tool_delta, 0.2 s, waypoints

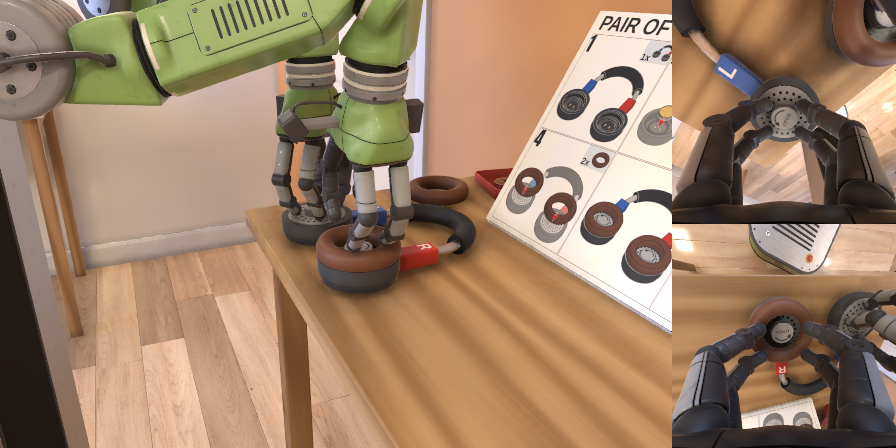R 19 247 611, -9 97 23, -35 -24 90, 39, tips 18 -27 146, 18 28 147, -18 28 147, -18 -28 146. L -33 271 743, 0 100 1, -51 1 -86, 26, tips 18 21 146, 18 -21 147, -18 -21 146, -18 21 146. Base. Camera 317, -1 38 93, 100 3 0

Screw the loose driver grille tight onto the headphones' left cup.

R502499507498500500507t500493502i500501500m500501500r500498501 L500500504500500500501t501500500i500500500m500500500r500500500 B500500500
